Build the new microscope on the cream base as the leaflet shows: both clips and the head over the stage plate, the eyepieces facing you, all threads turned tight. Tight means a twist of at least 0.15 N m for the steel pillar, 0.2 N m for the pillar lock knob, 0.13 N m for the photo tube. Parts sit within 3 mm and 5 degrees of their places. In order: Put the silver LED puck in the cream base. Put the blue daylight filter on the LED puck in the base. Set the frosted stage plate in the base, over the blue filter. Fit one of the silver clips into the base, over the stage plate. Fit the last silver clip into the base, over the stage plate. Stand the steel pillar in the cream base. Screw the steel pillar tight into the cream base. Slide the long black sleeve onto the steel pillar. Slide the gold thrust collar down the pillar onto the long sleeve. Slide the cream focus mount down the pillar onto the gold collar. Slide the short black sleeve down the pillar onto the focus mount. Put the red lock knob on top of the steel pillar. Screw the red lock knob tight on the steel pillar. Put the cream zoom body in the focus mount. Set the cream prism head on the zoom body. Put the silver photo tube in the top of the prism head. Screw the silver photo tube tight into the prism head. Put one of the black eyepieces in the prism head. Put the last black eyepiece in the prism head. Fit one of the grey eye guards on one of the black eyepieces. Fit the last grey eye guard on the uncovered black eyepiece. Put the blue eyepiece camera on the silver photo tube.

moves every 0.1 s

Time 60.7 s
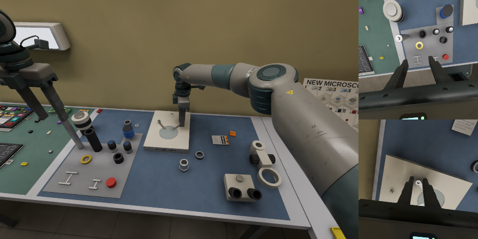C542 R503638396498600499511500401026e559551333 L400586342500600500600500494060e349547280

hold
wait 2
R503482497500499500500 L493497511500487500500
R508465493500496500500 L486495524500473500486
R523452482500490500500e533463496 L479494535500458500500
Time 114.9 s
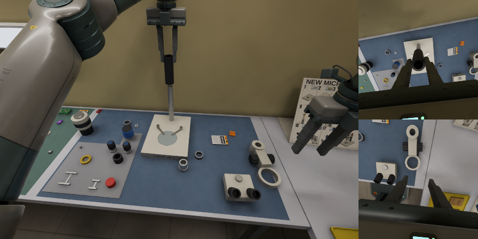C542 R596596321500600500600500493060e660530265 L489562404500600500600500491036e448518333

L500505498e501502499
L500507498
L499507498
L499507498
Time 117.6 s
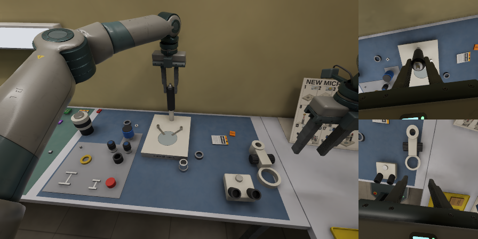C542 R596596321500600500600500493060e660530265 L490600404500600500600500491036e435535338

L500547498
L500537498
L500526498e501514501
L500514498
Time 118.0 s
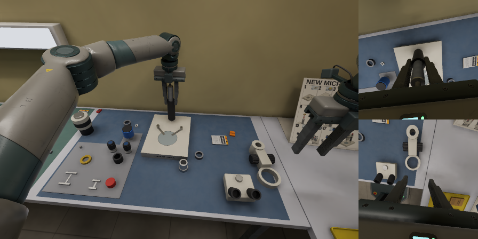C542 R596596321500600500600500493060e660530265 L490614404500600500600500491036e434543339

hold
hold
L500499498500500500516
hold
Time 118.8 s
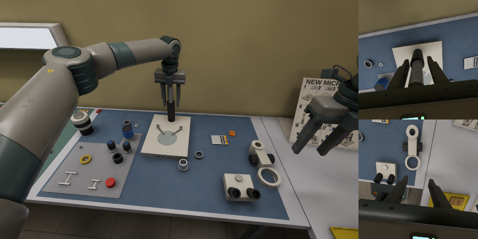C542 R596596321500600500600500493060e660530265 L490616404500600500600500491052e434544339

hold
hold
L499498500
hold
hold
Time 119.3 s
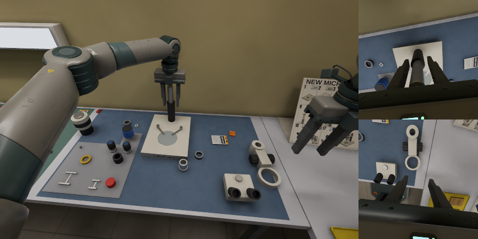C542 R596596321500600500600500493060e660530265 L490615404500600500600500491052e434544339

hold
L499482498
L498467496
L495458482
L491463465
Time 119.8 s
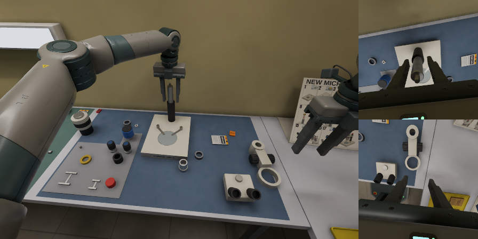C542 R596596321500600500600500493060e660530265 L489607403500600500600500492052e433539338

L483476447e452478489
L476487436500500500510
L468499430
L462507430
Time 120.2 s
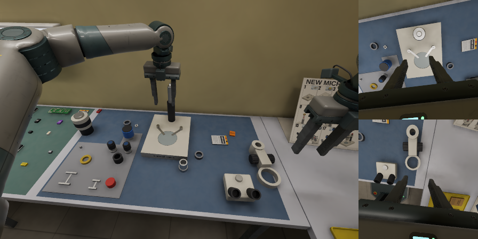C542 R596596321500600500600500493060e660530265 L483601383499600501600501491062e413532333

L456513433498499499500e436503477
L450518438
L445521443
L440524449
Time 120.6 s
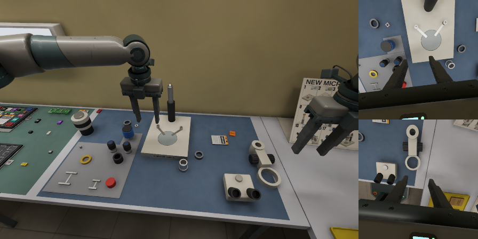C542 R596596321500600500600500493060e660530265 L468607361500600501600500492062e391534324

L436526456
L433528463499499500500e440520458
L431530470e444521455
L429530477e448521452
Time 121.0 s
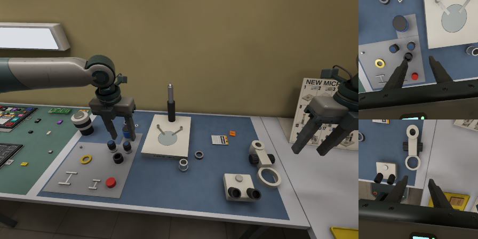C542 R596596322500600500600500493060e660530266 L445616347501600501600499493062e369541308

L428531484e453521451
L427531490
L428532496
L429532502500499501500
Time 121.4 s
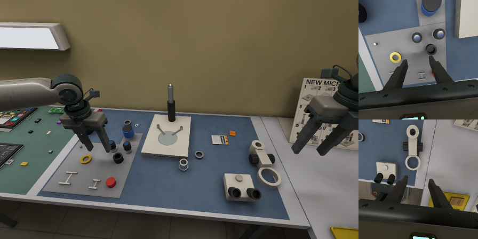C542 R596596322500600500600500493060e660530266 L420627342501600500600499493062e354548290

L439532506
L452529507
L471520505
hold
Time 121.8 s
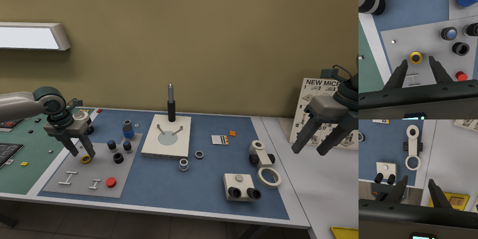C542 R596596322500600500600500493060e661530266 L402638344501600500600499494062e348554280

L497502500
hold
hold
hold
hold
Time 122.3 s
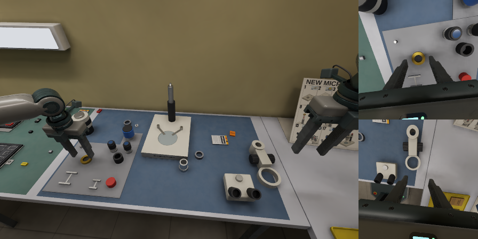C542 R596596322500600500600500493060e660530266 L401639344500600500600500494062e348554280

hold
L502499500
hold
L502499499
hold
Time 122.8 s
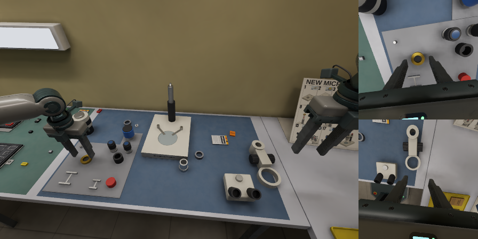C542 R596596322500600500600500493060e660530266 L402639345500600500600500494062e348554280

hold
hold
L500506500
L499513500e503502505
L499519499e502502504
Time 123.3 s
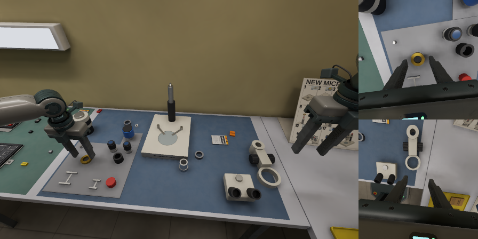C542 R596596322500600500600500493060e660530266 L402641345500600500600500494062e348554281

L499519499
L499513499
hold
hold
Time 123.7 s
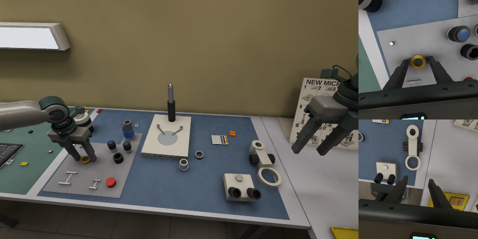C542 R596596322500600500600500493060e660530266 L401646345500600500600500494062e349555282

hold
L500499499500500500460
L500499499500500500460
L500499499500500500460
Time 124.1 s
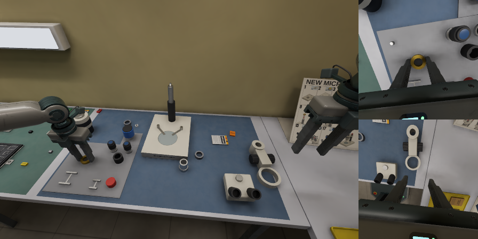C542 R596596322500600500600500493060e660530266 L401646345500600500600500494043e349555282

L500499499500500500490
L500499499500500500490
L500499499500500500490
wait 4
L504484502
L509468505
L523452514
L536447521
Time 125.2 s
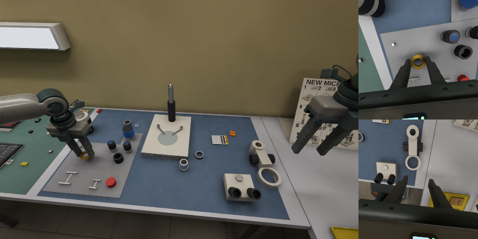C542 R596596322500600500600500493060e661530266 L404637347500600500600500494043e350553283

L547446529500501500500e530475544
L551447532
L553449533
L555451533
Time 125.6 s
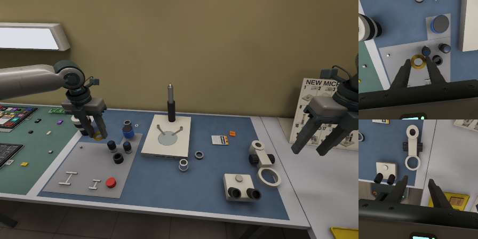C542 R596596322500600500600500493060e660530266 L421620358500600500600500493043e360544298

L556452534
L556454535500501500500e552473543
L557455535
L558456536
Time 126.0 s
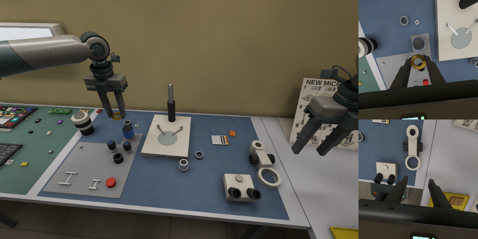C542 R596596322500600500600500493060e660530266 L440603371500600499600500493043e377535314

L558457536
L558459536
L559460536e569480528
L560462537501501500500e574481525
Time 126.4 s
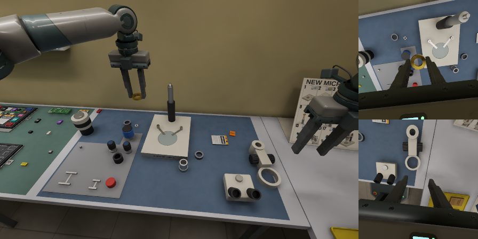C542 R596596321500600500600500493060e660530265 L460589384500600499600500492043e399528326

L561465538e581484522
L560469538e586489519
L557480536
L549492531
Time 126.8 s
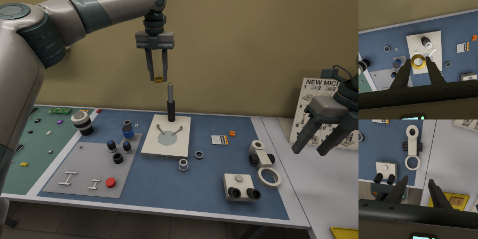C542 R596596321500600500600500493060e660530265 L481578398500600498600500491043e427523334

L532512520
L515524510
L502523503
hold
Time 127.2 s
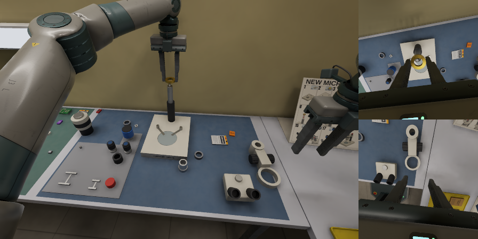C542 R595596321500600500600500493060e660530265 L490584404500600499600500491043e439527336

L498503499
hold
hold
hold
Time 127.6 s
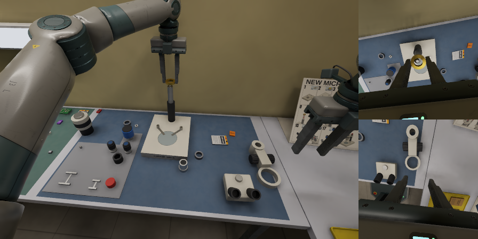C542 R596596321500600500600500493060e660530265 L490585404500600500600500491043e439528336

hold
L497499499
L496499498
hold
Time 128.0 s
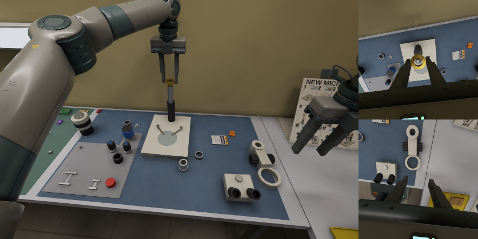C542 R596596321500600500600500493060e660530265 L489585404500600500600500491043e438528336

hold
hold
hold
L499502499
L500505499
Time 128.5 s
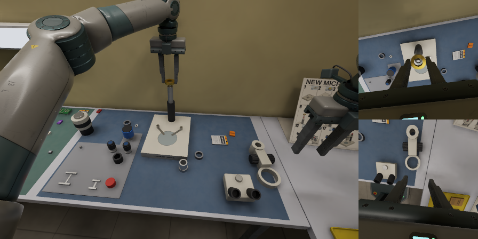C542 R596596321500600500600500493060e660530265 L489585404500600500600500491043e438528336

L499508499
L499508499
L499507498
L499507498
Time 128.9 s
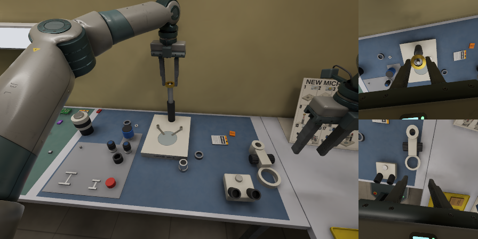C542 R596596321500600500600500493060e660530265 L489588404500600500600500491043e437530337

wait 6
L499499499
hold
hold
L499515498e500506501
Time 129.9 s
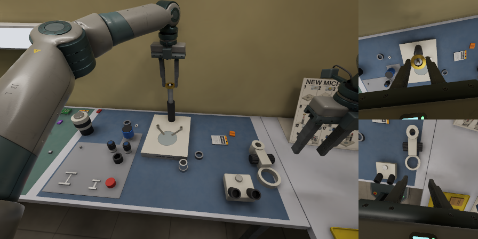C542 R596596321500600500600500493060e660530265 L489589404500600500600500491043e437530337

L499531498
L499545498
L499546499
L499538499
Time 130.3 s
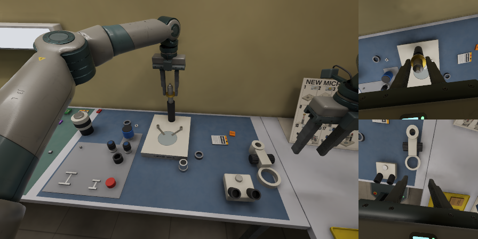C542 R596596321500600500600500493060e660530265 L489603404500600499600500491043e435537338

L499527499
L500514498
hold
hold
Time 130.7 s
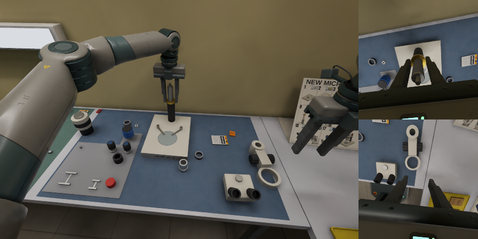C542 R596596321500600500600500493060e660530265 L489610404500600500600500491043e434541339

L499499499501500500515
hold
L499499499
hold
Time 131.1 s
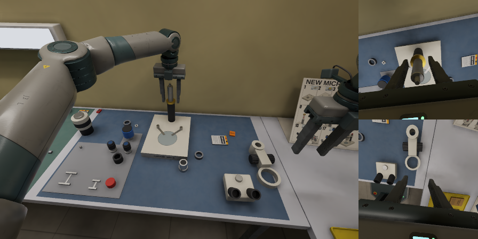C542 R596596321500600500600500493060e660530265 L490610404499600500600501491058e434541339

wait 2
R495496509500499500500 L498488492
R492495521500498500500 L496477483e488485496
R487502536500497500500 L490471465500500499500e468477492
R484514545500496499540 L483475449500500499503e454477489
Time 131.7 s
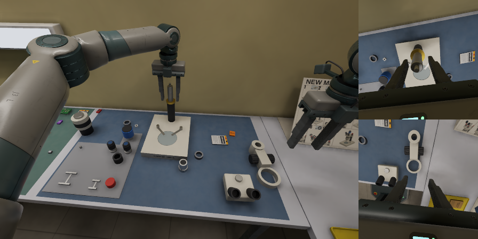C542 R593596328499600500600501495060e657528271 L489604399500600501600500491058e428536337

R483530548500495499540 L475480435e441480484
R484543545500494500539 L468483428499500500500e438483480
R488555536501494500500 L459485427e436487476
R492562525501495500500 L453487429e436492473
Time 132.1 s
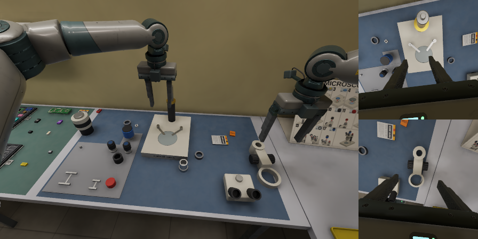C542 R588609343500600499600500502114e649531285 L480598376500600502600500491061e407529330

R496560513 L446490434498499500500e434495468
R498552505501498500500 L440491439e434499464
R499534500 L434493446e434502459
R500517499 L429494453e435506454
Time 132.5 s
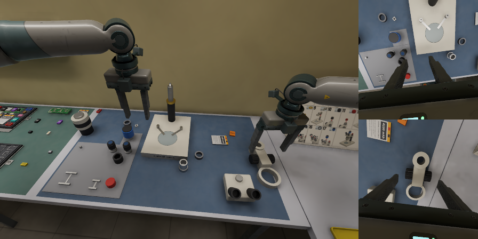C542 R587628347500600499600500505114e647539291 L460595354500600501600500492061e383527316

L424496462
R500500499 L421497469
L418498478499499501500
L417499486
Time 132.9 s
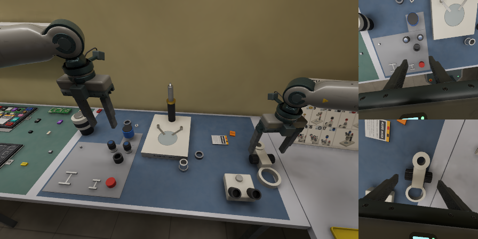C542 R587629347500600500600500505114e648540291 L434594342501600501600499492061e362532297

L419501494e460520449
L424503500
L436505504
L450506506
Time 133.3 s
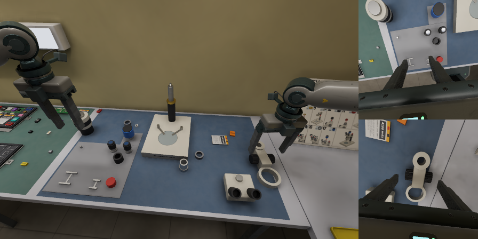C542 R587629347500600500600500505114e648540291 L408595341501600500600499493061e349539280

L469505505
hold
L496500500
hold
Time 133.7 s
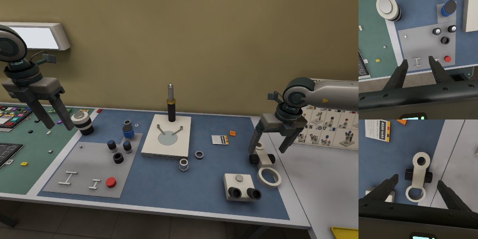C542 R587629347500600500600500505114e648540291 L400596342500600500600500493061e347542276

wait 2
L500499499
hold
R501500499 L502499500
hold
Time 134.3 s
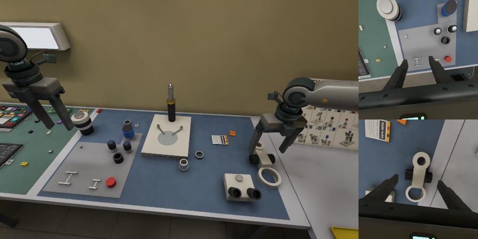C542 R587629347500600500600500505114e648540291 L400596342500600500600500493061e348542276

hold
R501499499
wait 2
R500511499
R501524499
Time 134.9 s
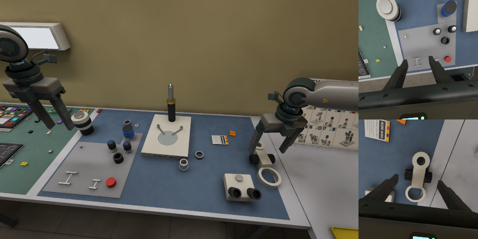C542 R587630347500600500600500505114e648540291 L400596342500600500600500493061e348541277

R501534499
R501535499
R501531499e496512507
R500526499e497512506
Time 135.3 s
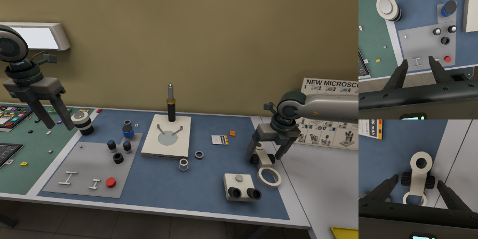C542 R588642347500600499600500505114e647546293 L400596342500600500600500493061e348541277

R500516499501500500500e498508504
Re499505502
hold
R500500499
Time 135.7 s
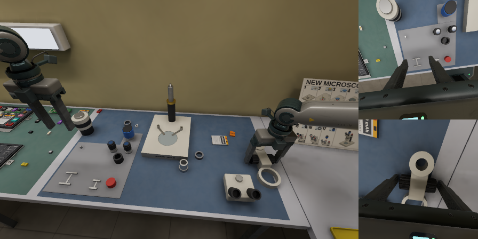C542 R588646347500600500600500505114e647548294 L400596342500600500600500493061e348542277

hold
R500500499500500500460
R500499499500500500460
R500499499500500500460
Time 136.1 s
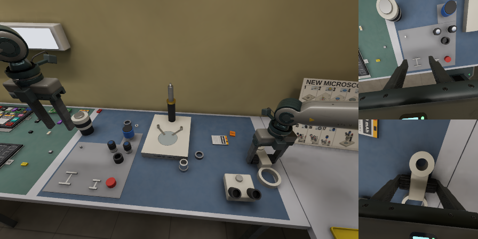C542 R588646347500600500600500505091e647548294 L400596342500600500600500493061e348542277

R500499499500500500490
R500499499500500500490
R500499499500500500490
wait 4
R499481500
R495463502
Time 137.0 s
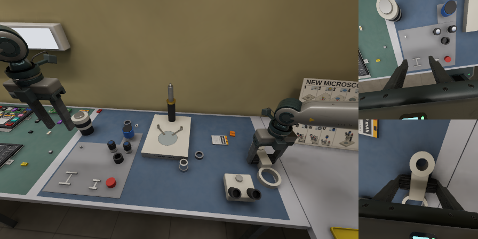C542 R588646347500600500600500505092e647548294 L400596342500600500600500493061e348542277

R482445509
R467437514500501500500e478467519
R454438521500502500500e468467529
R446440524500503500500e460467534
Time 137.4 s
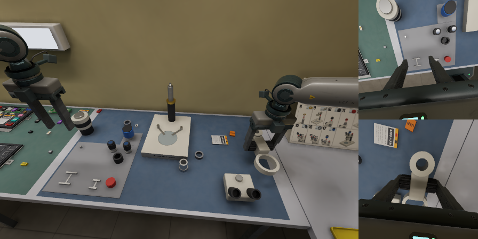C542 R578626351500600500600500504092e641538298 L400596342500600500600500493061e347541277

R442446526e454471536
R440448527501502500500e450472535
R439451527501502500500e446474534
R439452528501503500500e443475532
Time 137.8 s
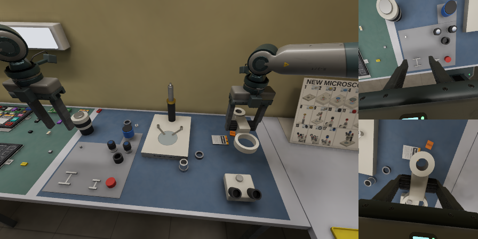C542 R557608360501600499600499501092e624527310 L400596342500600500600500493061e348541276

R437454528501503501500e440478530
R437456528501503501500e438480527
R436457529501503500500e433483525
R436458529501503500500e429485523
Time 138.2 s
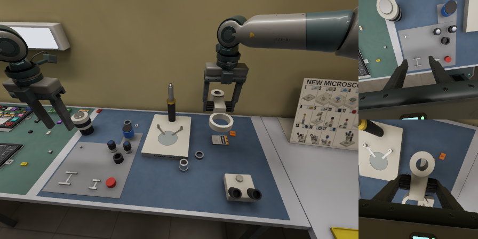C542 R535593370500600499600500497092e603520319 L400596342500600500600500493061e348541276

R435460530501503500500e425489520
R434462530e420492517
R433466530501502500500e414497513
R433470530501502500500e407502508
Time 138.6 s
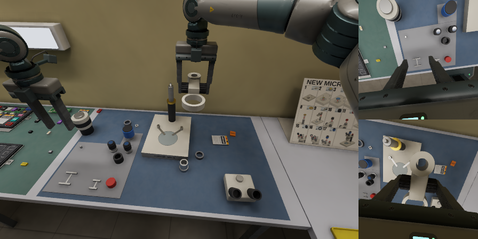C542 R511581381500600499600499494092e575516325 L401596342500600500600500493061e348541276

R438481528501502500500e407510504
R445492525
R463510517502501500500
R482523509
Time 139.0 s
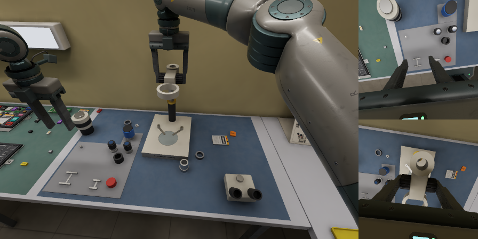C542 R491577389501600499600499492092e546521325 L401596342500600500600500493061e349541276

R497522503
R503512500
hold
hold
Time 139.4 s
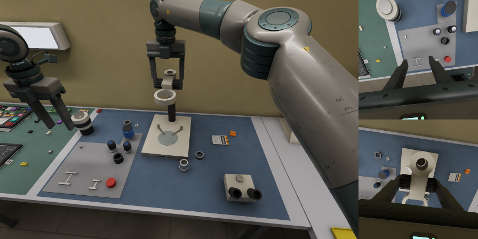C542 R489584390500600500600500492092e545524326 L401596342500600500600500493061e348541276

R501497498500500500500
hold
R502498498
hold
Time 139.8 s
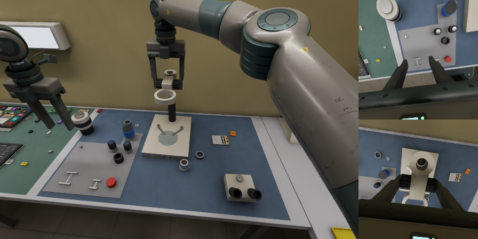C542 R489584390500600500600500492092e545524326 L401596342500600500600500493061e348541276

hold
R502497497
hold
R503497497
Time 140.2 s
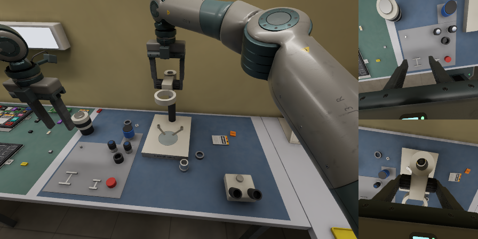C542 R489584390500600500600500492092e546524326 L401596342500600500600500493061e348541276

hold
hold
hold
R500500498
R500504498501500500500
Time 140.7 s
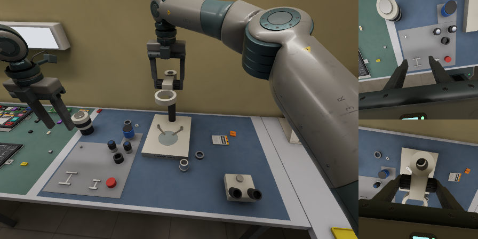C542 R490584390500600500600500492092e546524326 L401596342500600500600500493061e348541276

R501507498
R501508498
R501505498
hold
